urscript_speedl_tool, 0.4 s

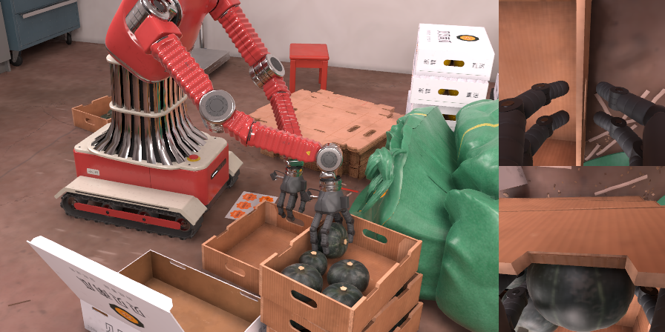R 229 897 1311, 6 95 -30, 67 18 72, 99, tips 18 -58 146, 18 58 147, -18 58 147, -18 -58 147. L 148 1054 1718, -3 99 -11, 59 10 80, 27, tips 18 22 146, 18 -21 146, -18 -21 146, -18 21 146. Camera 1132, 0 45 89, 100 0 0

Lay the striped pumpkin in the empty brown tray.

speedl(in_tool([0.000, 0.000, 0.000, 0.00, 0.00, 0.00]), a=5) # right
rq_move(60) # right
set_thumb([0.000, 0.010, 0.000]) # right
set_index([0.000, 0.000, 0.000]) # right
set_middle([0.000, 0.000, 0.000]) # right
set_ring([0.000, 0.000, 0.000]) # right
speedl(in_tool([0.000, 0.000, 0.000, 0.00, 0.00, 0.00]), a=5) # left
rq_move(202) # left
set_thumb([0.000, -0.003, 0.000]) # left
set_index([0.000, 0.005, 0.000]) # left
set_middle([0.000, 0.005, 0.000]) # left
set_ring([0.000, -0.005, 0.000]) # left
